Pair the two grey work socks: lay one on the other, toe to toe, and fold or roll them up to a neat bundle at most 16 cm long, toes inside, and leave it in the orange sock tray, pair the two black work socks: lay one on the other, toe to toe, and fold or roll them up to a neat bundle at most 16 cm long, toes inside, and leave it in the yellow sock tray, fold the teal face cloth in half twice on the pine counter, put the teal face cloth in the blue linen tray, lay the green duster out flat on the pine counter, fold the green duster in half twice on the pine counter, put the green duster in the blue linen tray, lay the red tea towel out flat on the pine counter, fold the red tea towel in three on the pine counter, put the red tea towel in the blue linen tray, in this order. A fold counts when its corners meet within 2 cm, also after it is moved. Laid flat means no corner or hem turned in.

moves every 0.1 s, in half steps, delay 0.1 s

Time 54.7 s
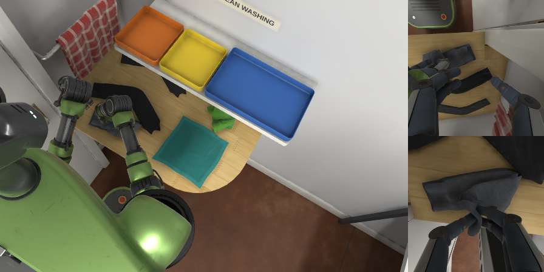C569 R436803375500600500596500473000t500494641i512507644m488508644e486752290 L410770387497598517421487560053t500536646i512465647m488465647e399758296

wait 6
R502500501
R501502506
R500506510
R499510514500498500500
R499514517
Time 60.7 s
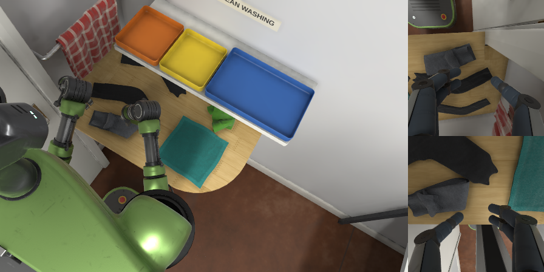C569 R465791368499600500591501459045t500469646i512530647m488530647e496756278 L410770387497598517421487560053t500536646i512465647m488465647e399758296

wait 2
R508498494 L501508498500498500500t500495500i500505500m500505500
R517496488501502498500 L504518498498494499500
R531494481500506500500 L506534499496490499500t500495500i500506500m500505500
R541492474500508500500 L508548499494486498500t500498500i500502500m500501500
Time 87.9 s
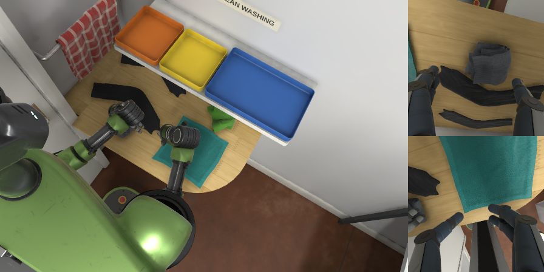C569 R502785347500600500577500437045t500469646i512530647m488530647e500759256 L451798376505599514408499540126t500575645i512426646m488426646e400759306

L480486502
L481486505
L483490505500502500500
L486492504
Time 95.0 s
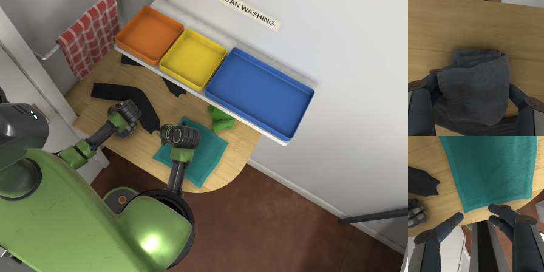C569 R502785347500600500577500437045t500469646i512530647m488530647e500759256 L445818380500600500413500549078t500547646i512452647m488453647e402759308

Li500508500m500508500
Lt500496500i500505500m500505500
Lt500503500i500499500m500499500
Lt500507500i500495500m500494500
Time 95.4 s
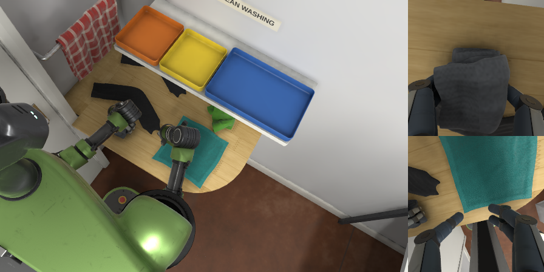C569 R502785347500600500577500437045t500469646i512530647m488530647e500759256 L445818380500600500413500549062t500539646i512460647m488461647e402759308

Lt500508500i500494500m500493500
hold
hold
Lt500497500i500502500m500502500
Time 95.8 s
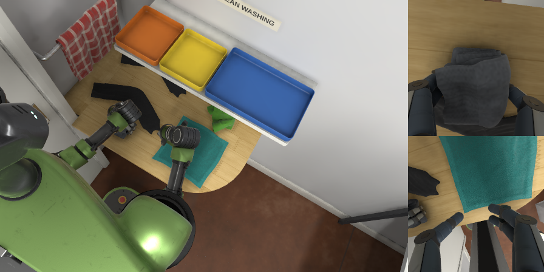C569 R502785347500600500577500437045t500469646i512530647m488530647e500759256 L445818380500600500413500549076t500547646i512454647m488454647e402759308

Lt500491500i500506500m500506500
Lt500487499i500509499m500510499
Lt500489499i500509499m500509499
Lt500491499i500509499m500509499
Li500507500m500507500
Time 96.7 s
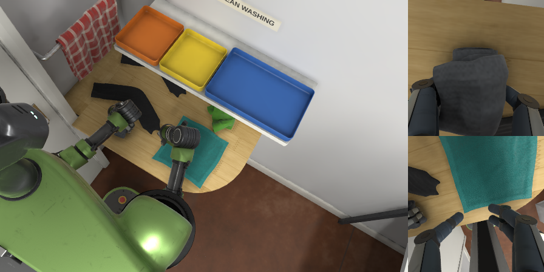C569 R502785347500600500577500437045t500469646i512530647m488530647e500759256 L445818380500600500413500549048t500532645i512467646m488467646e402759308

hold
Lt500503500i500498500
hold
hold
Lt500497500i500502500m500502500
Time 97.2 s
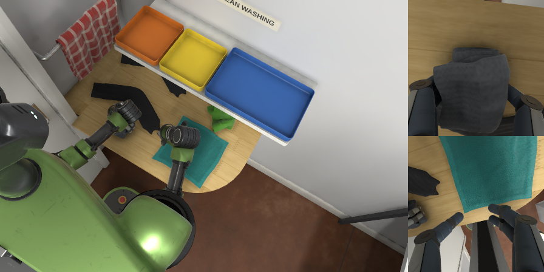C569 R502785347500600500577500437045t500469646i512530647m488530647e500759256 L445818380500600500413500549062t500540646i512461647m488462647e402759308

Lt500493499i500505499m500505499
Lt500489499i500509499m500509499
Lt500489498i500509498m500509498
Li500507499m500507499
Lt500496500i500505500m500505500
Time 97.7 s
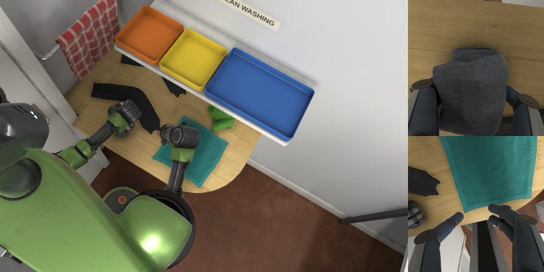C569 R502785347500600500577500437045t500469646i512530647m488530647e500759256 L445818380500600500413500549042t500529644i512470645m488470646e402759308

hold
Lt500500501i500501501m500501501
Li500501501
Lm500501500
hold
Lm500501500
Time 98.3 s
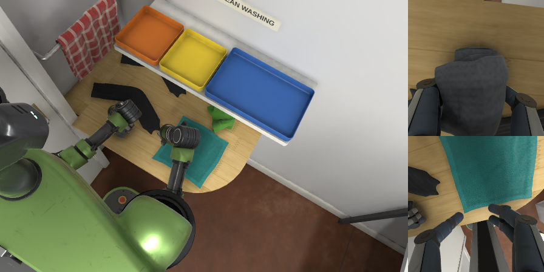C569 R502785347500600500577500437045t500469646i512530647m488530647e500759256 L445818380500600500413500549038t500528645i512473647m488473646e402759308

hold
L500496497
L500490497
L498480499
L498468499
L498458499
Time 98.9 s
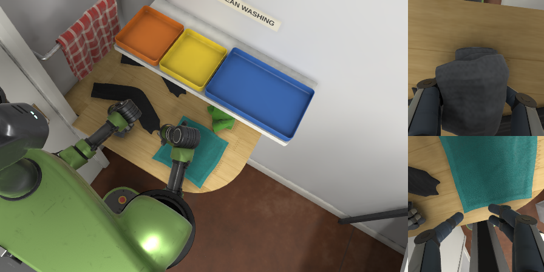C569 R502785347500600500577500437045t500469646i512530647m488530647e500759256 L445816380500600500413500549038t500528645i512473647m488473646e402759308

L498448499504500498500
L500444500505500497500
L500440503509500495500
L501440506509500495500
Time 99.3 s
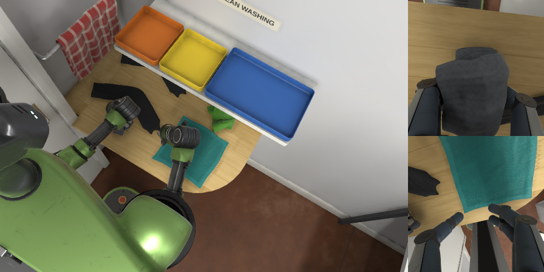C569 R502785347500600500577500437045t500469646i512530647m488530647e500759256 L445809380501600502413500549038t500528645i512473647m488473646e402759308

L501440508512500494500
L501444511511500493500
L500448513511500493500
L500456513509500495500
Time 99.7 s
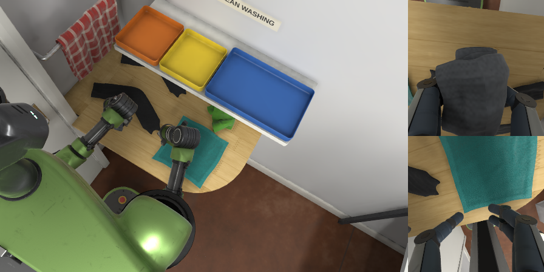C569 R502785347500600500577500437045t500469646i512530647m488530647e500759256 L446800382504600508413500549038t500528645i512473647m488473646e401759307

L501464511508500496500
L501476508
hold
hold
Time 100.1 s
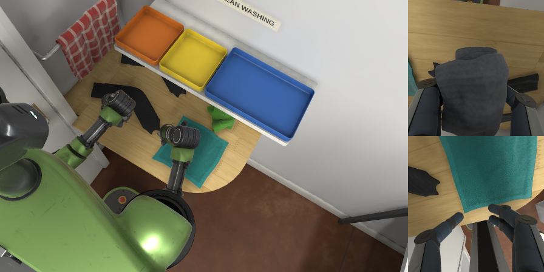C569 R502785347500600500577500437045t500469646i512530647m488530647e500759256 L446795384506599511413500549038t500528645i512473647m488473646e401759307

hold
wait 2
R500494500e502494501 L500492497e498494499
R500484500e502482501 L500482497e498482499
R500468500e502468501 L500466497e498468499
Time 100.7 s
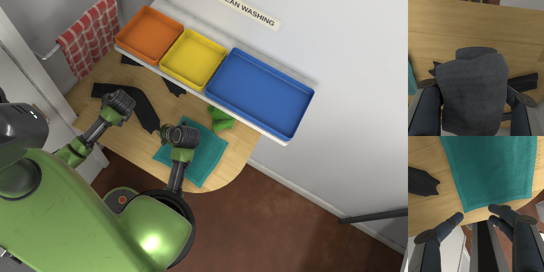C569 R502785347500600500577500437045t500469646i512530647m488530647e500759256 L446794384506599512413500549038t500528645i512473647m488473646e401759307

R500452497e500454503 L498452499e500454500
R500436497e500446503 L498436499e502446501
R500428497e501442506 L498430499e502442501
R498432499e502442504 L498432499e502442501
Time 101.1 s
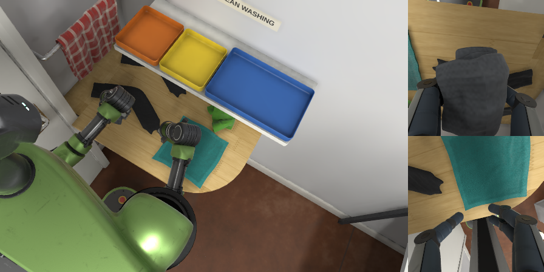C569 R502776347500600500577500437045t500469646i512530647m488530647e500751257 L446785384506599512413500549038t500528645i512473647m488473646e401751307

R498436499e500442503 L500436497e500442500
R498440499e500442500 L500440497e500442500
R500440497e500442500 L500440497e500442500
R500442497e500442500 L498442499e500442500
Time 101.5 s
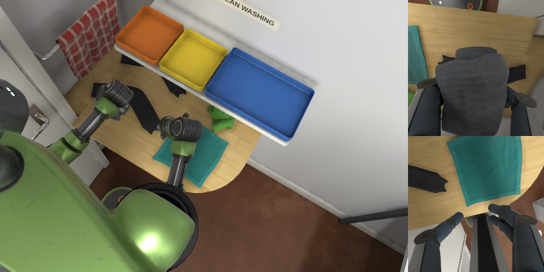C569 R502767347500600500577500437045t500469646i512530647m488530647e501744257 L446776384506599512413500549038t500528645i512473647m488473646e401744307

R500442497e500442500 L498442499e500442500
R500442497e500442500 L498442499e500442500
R498442499e500442500 L500442497e500442500
R498442499e500442500 L500442497e500442500
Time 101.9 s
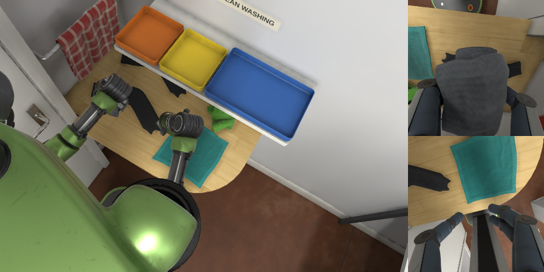C569 R502757347500600500577500437045t500469646i512530647m488530647e501733257 L446766384506599512413500549038t500528645i512473647m488473646e401733307

R498442499e500442500 L500442497e500442500
R500448497e498442499 L498446499e498442499
R500458497e498446496 L498458499e497446497
L498474499
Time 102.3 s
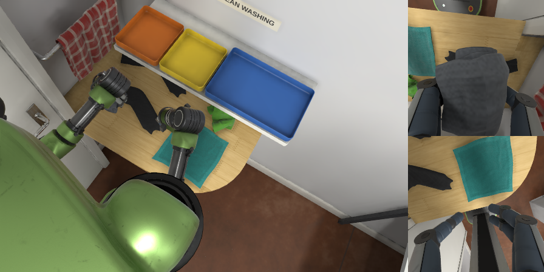C569 R502750347500600500577500437045t500469646i512530647m488530647e500726257 L446759384506599512413500549038t500528645i512473647m488473646e401726307

hold
hold
hold
L502486501501500498500
L502474504504500498500
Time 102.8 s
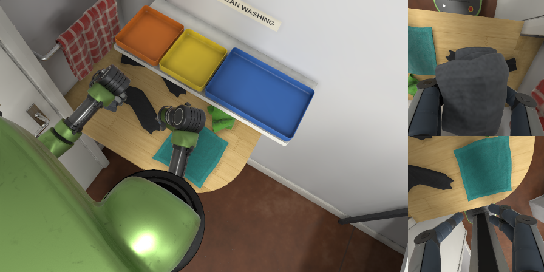C569 R502748347500600500577500437045t500469646i512530647m488530647e500722256 L446757384506599512413500549038t500528645i512473647m488473646e401721307

L502458510508502496500
L503444515509502495500
L505430522511502493500
L509420530512502494500
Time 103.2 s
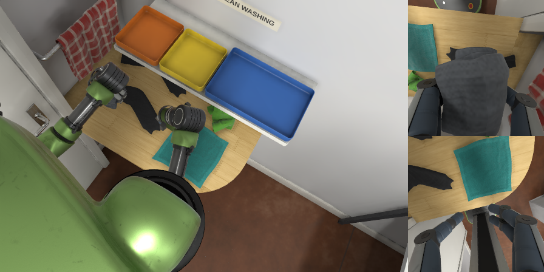C569 R502748347500600500577500437045t500469646i512530647m488530647e500722256 L446751386508598515413500550038t500528645i512473647m488473646e402722308

L512416536513504493500
L514418537513504493500
L516420541513504493500
L517422542513502493500
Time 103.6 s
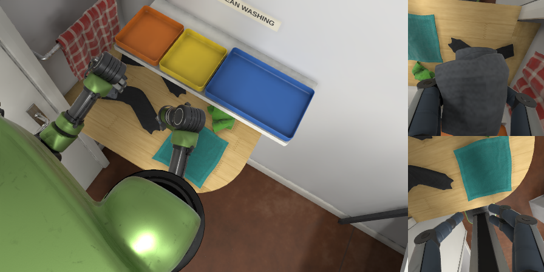C569 R502748347500600500577500437045t500469646i512530647m488530647e500722256 L448738392513597522414500551038t500528645i512473647m488473646e406722313

L519422546512502494500
L521422550
L523422555507500498500
L526426560
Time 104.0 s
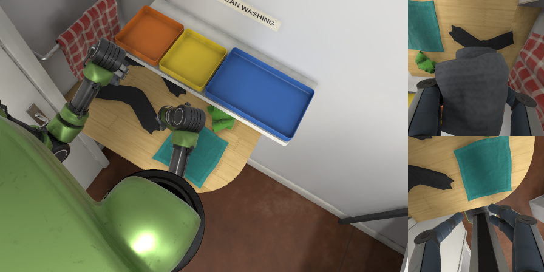C569 R502748347500600500577500437045t500469646i512530647m488530647e500722256 L451728399515595527415499552038t500528645i512473647m488473646e411721319

L531438564
L534450566
L535468567500500500500
L539482570496500502500
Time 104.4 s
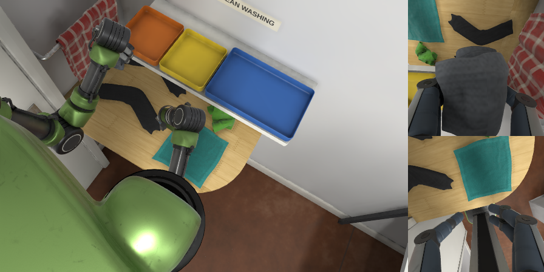C569 R502748347500600500577500437045t500469646i512530647m488530647e500722256 L456718409516595528414499552038t500528645i512473647m488473646e420718330

L540492574495500503500
L543496577492500504500
L542496575492500504500
L540496568
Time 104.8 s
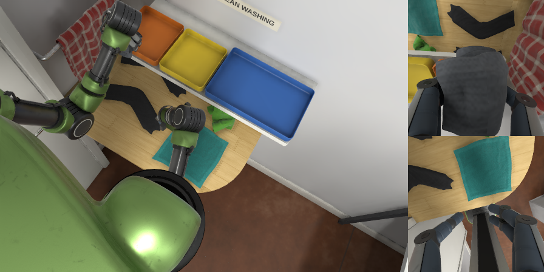C569 R502748347500600500577500437045t500469646i512530647m488530647e500722256 L463716422514596525414499552038t500528645i512473647m488473646e429712344

L531496556495500503500
L523498542
L514498524
hold
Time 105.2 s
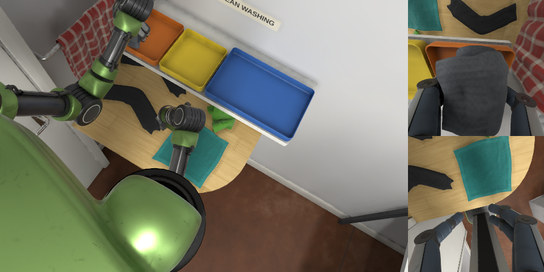C569 R502748347500600500577500437045t500469646i512530647m488530647e500722256 L468716430512597522414499552038t500528645i512473647m488473646e433708350

hold
hold
hold
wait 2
L503498503499500502500
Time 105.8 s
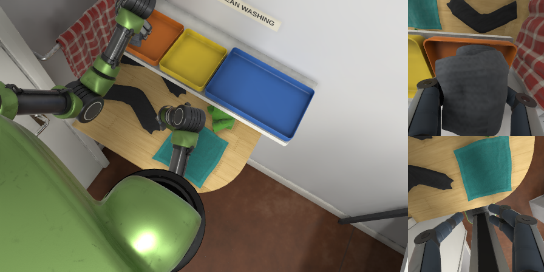C569 R502748347500600500577500437045t500469646i512530647m488530647e500722256 L469716432512597522414499552038t500528645i512473647m488473646e434707351

L506498508
L515500517496500502500
L519502524496498502500
L526506529493498502500
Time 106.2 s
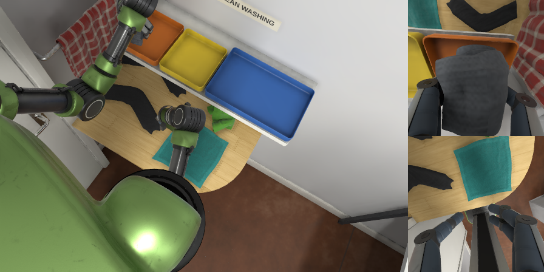C569 R502748347500600500577500437045t500469646i512530647m488530647e500722256 L470716434511597520414499552038t500528645i512473647m488473646e435705353

L526510531492496504500
L527514530492496504500
L524516527492496504500
L519518524492498504500
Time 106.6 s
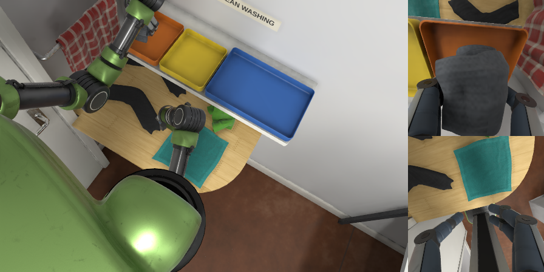C569 R502748347500600500577500437045t500469646i512530647m488530647e500722256 L474718439509598516413500550038t500528645i512473647m488473646e438702357

L516520518492498504500
L511522514492498504500
L510526510492498504500
L508532509492500504500
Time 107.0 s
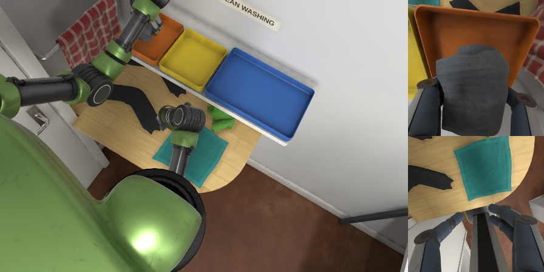C569 R502748347500600500577500437045t500469646i512530647m488530647e500722256 L477722442506599511413500549038t500528645i512473647m488473646e441697362

L506538505492500504500
L505540504493500505500
L503536503493500505500
L502530501
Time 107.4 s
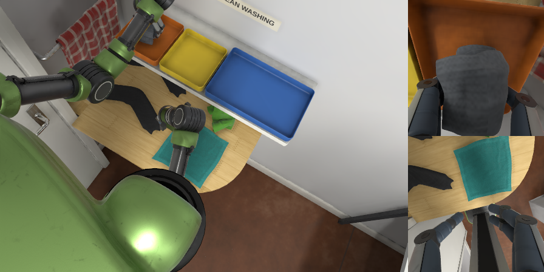C569 R502748347500600500577500437045t500469646i512530647m488530647e500722256 L478727443504600507413500549038t500528645i512473647m488473646e442696363

L501524498496500502500t500500501
Lt500503501i500498500m500498500
Lt500507500i500493500m500493500
Lt500509500i500491500m500490500
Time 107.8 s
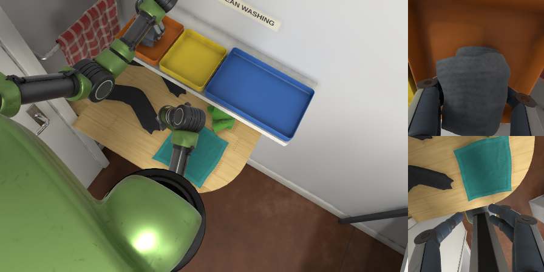C569 R502748347500600500577500437045t500469646i512530647m488530647e500722256 L478731443503600505413500549043t500531646i512471647m488471646e443696363

Li500492500
hold
hold
hold
Lt500503500i500497500m500497500
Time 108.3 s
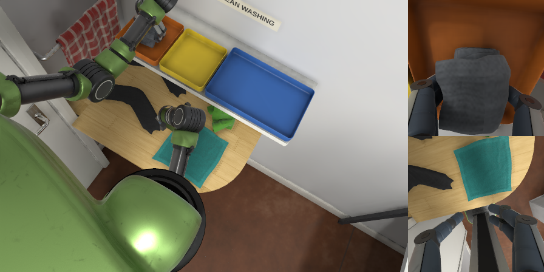C569 R502748347500600500577500437045t500469646i512530647m488530647e500722256 L478731443503600505413500549058t500538646i512463647m488463646e443696363

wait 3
Lt500504500i500497500m500497500
Li500497500m500497500
hold
Lt500501500
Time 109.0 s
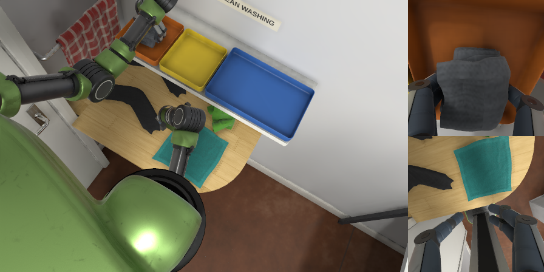C569 R502748347500600500577500437045t500469646i512530647m488530647e500722256 L478731443503600505413500549068t500543646i512458647m488458646e442696363

Lt500503500i500496500m500496500
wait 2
Li500499500m500499500
Lt500503500i500497500m500497500
hold
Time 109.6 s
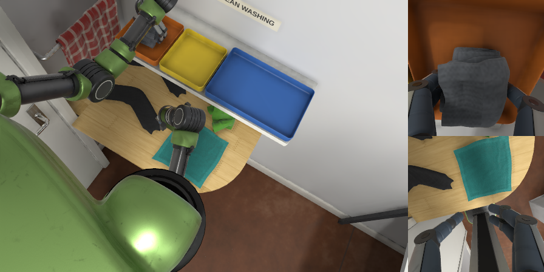C569 R502748347500600500577500437045t500469646i512530647m488530647e500722256 L478731443503600505413500549077t500547646i512454647m488454646e442696363

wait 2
Lt500503500i500496500m500497500
Lm500497500
Lt500503500
Li500499500
Lt500504500i500497500m500496500
Lt500503500
hold
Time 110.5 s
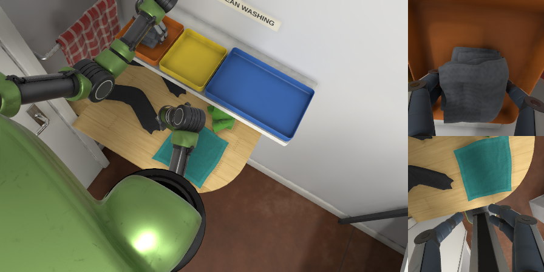C569 R502748347500600500577500437045t500469646i512530647m488530647e500722256 L478731443503600505413500549088t500553646i512448647m488448647e442696363

Lm500499500
Lt500503500i500497500m500497500
hold
hold
hold
Lt500503500i500496500m500497500
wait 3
Lt500504500i500497500m500496500
hold
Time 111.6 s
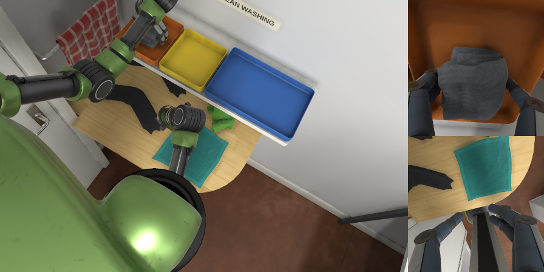C569 R502748347500600500577500437045t500469646i512530647m488530647e500722256 L478731443503600505413500549103t500560646i512440647m488441647e442696363

hold
Lm500499500
Lt500503500i500497500m500497500
hold
Lt500504500i500495500m500495500
Lt500503500
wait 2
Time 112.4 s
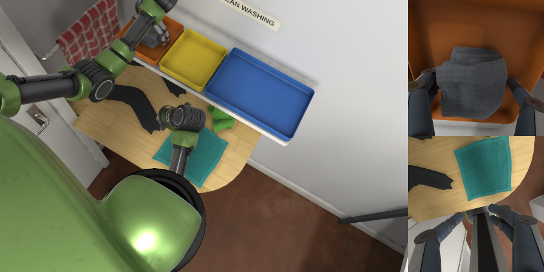C569 R502748347500600500577500437045t500469646i512530647m488530647e500722256 L478731443503600505413500549122t500570646i512431647m488431647e442696363

Lt500503500i500497500m500497500
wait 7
L498492499
L497482497
L497468497503500500500
L498456496504500498500
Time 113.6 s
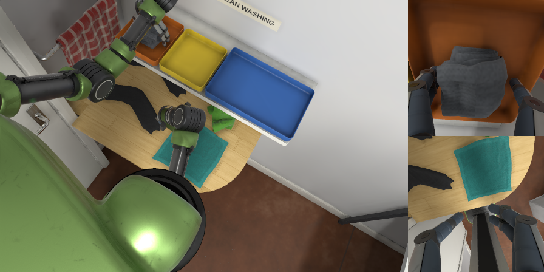C569 R502748347500600500577500437045t500469646i512530647m488530647e500722256 L478730443503600505413500549124t500571646i512430647m488430647e443695363

L498446496505500497500
L498438496509502495500
L493432489513502493500
L488430480518504491500
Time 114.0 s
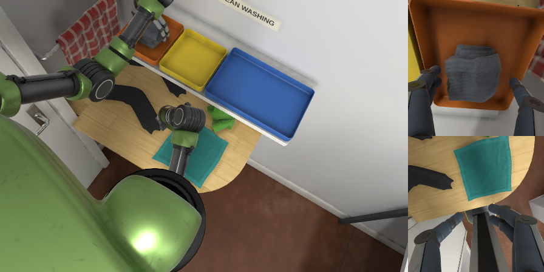C569 R502748347500600500577500437045t500469646i512530647m488530647e500722256 L478723443505600508413500549124t500571646i512430647m488430647e443695363

L480434471522506489500
L476444463522506489500
L471460456519506490500
L469472452515506494500
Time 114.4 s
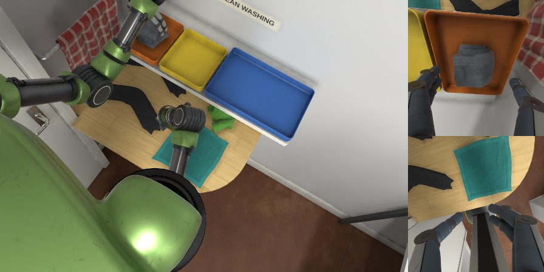C569 R502748347499600500577500437045t500469646i512530647m488530647e500722256 L475712439511597519414499552124t500571646i512430647m488430647e439701358

L468484451512506494500
L467490452510504498500
L470496458507504498500
L477496465504502498500
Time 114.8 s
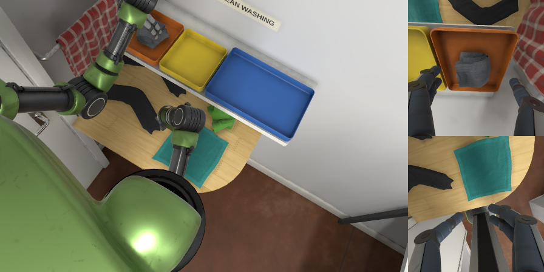C569 R502748347499600500577500437045t500469646i512530647m488530647e500722256 L471709432514596526416498554124t500571646i512430647m488430647e435707351

L485498477
hold
hold
hold
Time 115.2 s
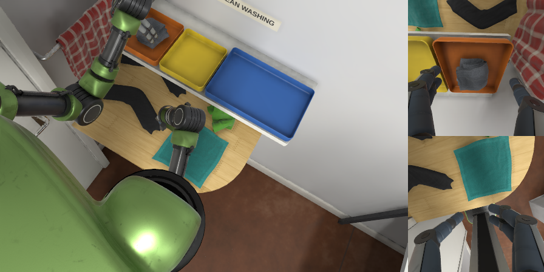C569 R502748347500600500577500437045t500469646i512530647m488530647e500722256 L469709429515595527416498555124t500571646i512430647m488430647e433708349

hold
R495492503500502500500t500497500i500503500m500503500 L490498490503500500500t500492500i500508500m500508500
R487484510501504498500 L481498482504500498500t500488500i500511500m500512500
R476472519503508500500t500498500 L467498471505498497500t500489500i500511500m500511500
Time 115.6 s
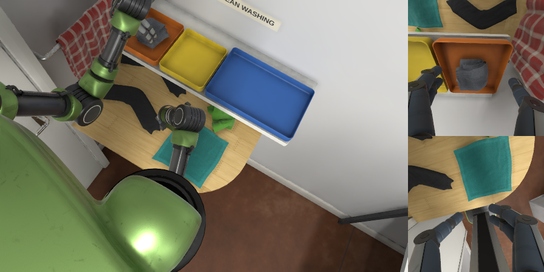C569 R502747348500600500577500436048t500467646i512532647m488532647e500722257 L468709428515595527416498555110t500564646i512437647m488437647e433709348

R469464526504510498500 L456498462507498495500t500489499i500510499m500511499
R463454537506512499500 L444500452508496494500t500489500i500510500m500511500
R459448541506514499500 L436500445508496494500t500489500i500511500m500512500
R458446543506516499500 L433500443511496493500t500488500i500512500m500513500
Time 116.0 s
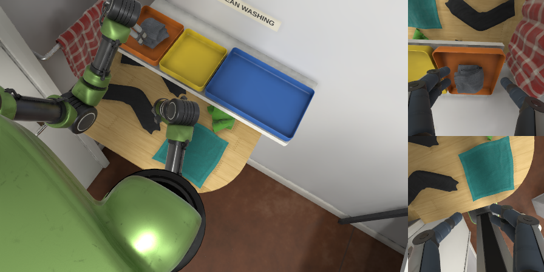C569 R498742352500600502574501432049t500466646i512533647m488533647e501722260 L461709423518593531415498553087t500552646i512448647m488448646e429712344

R456444544506516499500 L431500442509496495500t500489500i500511500m500512500
R459446544508516499500 L433506443508494496500t500489500i500511500m500512500
R460448542510514500500 L435512444507492498500t500499500i500501500m500501500
R462450541511514499500 L438526447506492502500t500491498i500507499m500507499
